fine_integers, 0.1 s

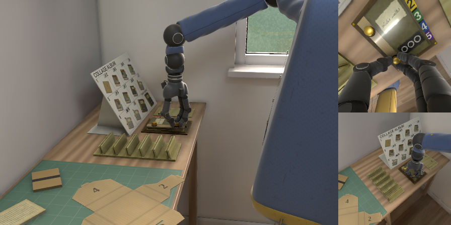R 714 -433 48, 1 -1 -100, -39 -92 0, 8, tips 0 -15 176, 15 16 177, -15 14 178. Base. Camera -86 861 654, 51 -79 -35, -85 -53 -2
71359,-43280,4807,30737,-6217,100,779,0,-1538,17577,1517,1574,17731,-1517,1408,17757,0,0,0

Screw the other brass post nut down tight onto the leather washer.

71464,-43385,4730,28700,-12589,192,0,0,-247,16980,1517,509,17347,-1517,367,17379,-2,-3,1
